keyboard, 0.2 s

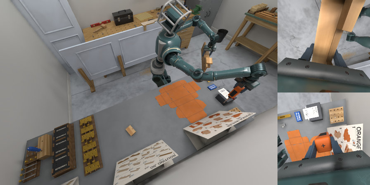R 672 681 459, 19 98 8, 43 -1 -90, 42. L 730 858 1078, 2 100 0, -97 2 26, 58. Base. Camera 1035, -7 82 57, 100 8 0

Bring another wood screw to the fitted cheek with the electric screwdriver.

R> x9 L> x39 B 4 1 0.3
